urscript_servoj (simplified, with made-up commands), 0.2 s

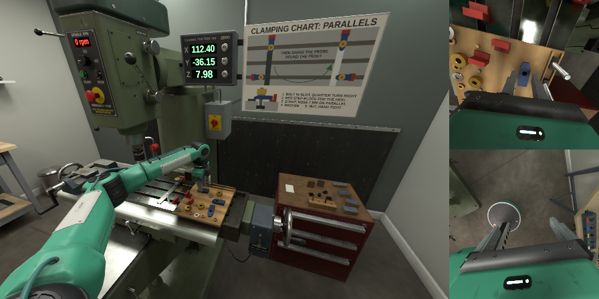R joints 162 71 -124 110 -57 115 -140, 392 -423 380, 0 0 -100, 0 -100 0, 110. L joints 72 59 -67 75 79 -94 -59, 652 510 40, 0 0 -100, 96 28 0, 33. Torso joints 676. Base. Head 32 24. Camera 133 49 552, 77 48 -41, 53 -85 0
right: servoj([2.8252, 1.2405, -2.1620, 1.9272, -0.9988, 2.0138, -2.4411])
right: rq_move(0)
left: servoj([1.2595, 1.0229, -1.1764, 1.3144, 1.3769, -1.6462, -1.0317])
left: rq_move(179)
set_torso([0.676])
set_base([0.000, 0.000, 0.0000])
set_head([0.5591, 0.4172])

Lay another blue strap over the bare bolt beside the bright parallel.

left: servoj([1.2356, 1.0221, -1.1783, 1.3123, 1.3702, -1.6207, -1.0319])
set_base([0.000, 0.000, 0.0003])
